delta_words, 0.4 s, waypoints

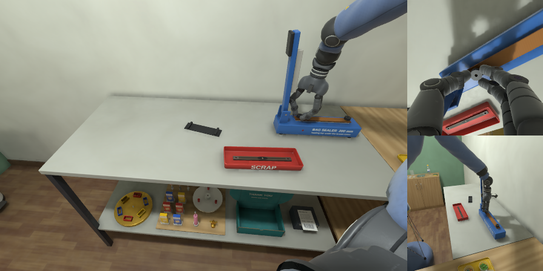R 438 490 724, -5 100 1, 77 5 -64, 15, tips 0 -20 176, 15 18 178, -15 18 178. Camera 591, 0 65 76, 100 0 0

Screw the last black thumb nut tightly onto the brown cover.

R right 3 away 2 tipnear 2 cw 47 close 15t500511496i500494498m500492497
